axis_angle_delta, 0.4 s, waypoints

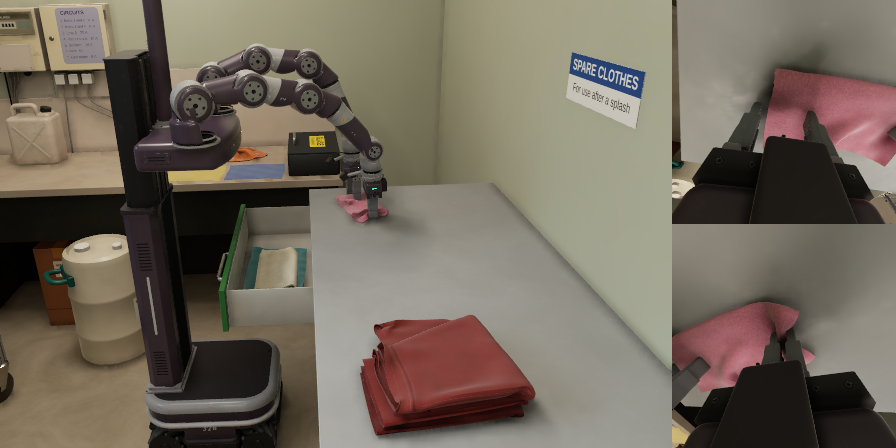R 565 10 822, 4 11 -99, 6 -99 -10, 10. L 515 199 816, 2 -10 -100, 25 -96 10, 61. Base. Camera 393 -1794 1534, 3 92 -38, 100 -4 -2

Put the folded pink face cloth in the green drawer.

right position: 0.0 0.0 0.0; rotation: -0.89 0.36 -0.27 0.1; gripper: 0.6
left position: 0.2 -0.9 -0.4; rotation: -1.00 -0.08 0.05 2.6; gripper: 4.6
base: 0.0 0.0 0.0
